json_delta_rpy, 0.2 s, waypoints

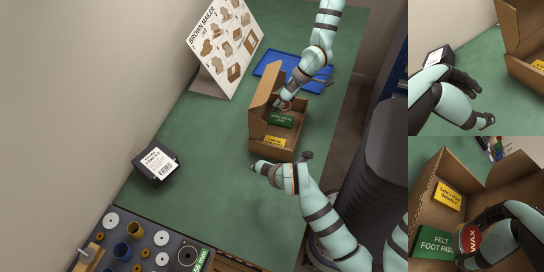R 440 -52 101, 21 -12 -97, 47 88 -1, 48, tips 13 7 104, 18 67 105, 3 67 105. L 404 229 122, -4 -35 -94, -100 10 0, 36, tips 12 -15 105, 18 -63 105, 3 -63 105. Base. Camera 273 698 996, 34 -49 -81, -90 -41 -13

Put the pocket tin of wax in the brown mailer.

{"right": {"position": {"x": 5.1, "y": -0.6, "z": -2.8}, "rotation": {"roll": 0.3, "pitch": -0.2, "yaw": 0.0}, "grip": 0.41, "thumb": {"thumb_x": 0.0, "thumb_y": 11.0, "thumb_z": -0.7}, "index": {"index_x": -0.3, "index_y": -6.9, "index_z": -0.7}, "middle": {"middle_x": 0.2, "middle_y": -4.3, "middle_z": -0.8}}, "left": {"position": {"x": -1.1, "y": -0.7, "z": -0.6}, "thumb": {"thumb_x": 0.1, "thumb_y": 0.0, "thumb_z": 0.0}, "index": {"index_x": 0.0, "index_y": -0.4, "index_z": 0.0}, "middle": {"middle_x": 0.0, "middle_y": 0.2, "middle_z": -0.1}}}
